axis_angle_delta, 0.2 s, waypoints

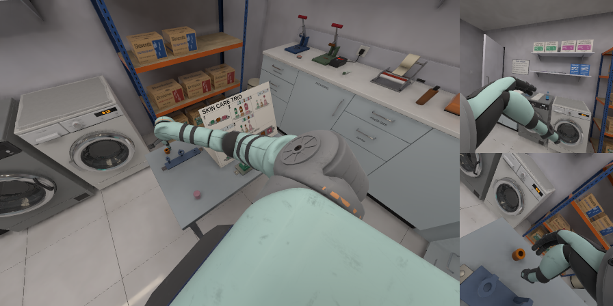R 618 -235 74, -1 -1 -100, 98 -21 -1, 40, tips 12 13 104, 20 66 105, 6 66 105. L 286 453 470, 65 -61 -46, -76 -51 -40, 81, tips 13 10 103, 18 -89 104, 3 -89 105. Base. Head -49 51. Camera 45 -56 656, 41 -47 -78, -75 -66 1

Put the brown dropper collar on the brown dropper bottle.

right position: 2.4 0.3 -1.6; rotation: 0.15 -0.17 0.98 4.1; gripper: 4.1; thumb: 0.0 0.1 0.0; index: 0.0 0.0 0.0; middle: 0.0 0.0 0.0
left rotation: 0.79 -0.62 -0.01 0.2
base: 0.0 0.0 0.0
head: 0.1 0.0
